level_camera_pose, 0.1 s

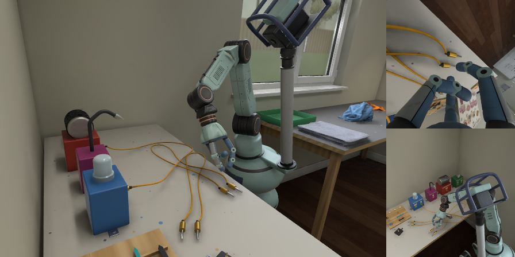R 118 371 720, 34 84 -41, 55 -54 -64, 31, tips 0 28 102, 18 10 146, -18 10 147. Base. Camera 1243, 1 32 95, 100 -4 0
R529593430534584459555446436031t500500500i500500500m500500500 B500500500

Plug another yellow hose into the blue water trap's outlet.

R531593431536584460557446439031t500500499i500500499m500499500
